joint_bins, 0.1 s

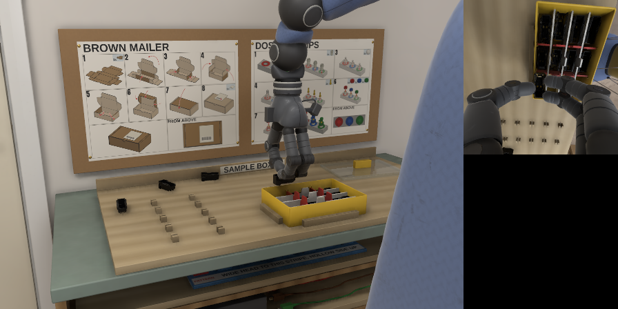R joints 131 24 -120 119 -62 26 5, 642 -58 87, 0 1 -100, -100 6 0, 14, tips 0 -21 159, 15 15 160, -15 15 161. Torso joints 483. Base. Camera -125 426 364, 88 -41 -25, -42 -91 -1

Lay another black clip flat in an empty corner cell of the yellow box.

128 128 128 128 128 128 128 0 128 128 128 128 128 128 128 128 128 128 128 128 128
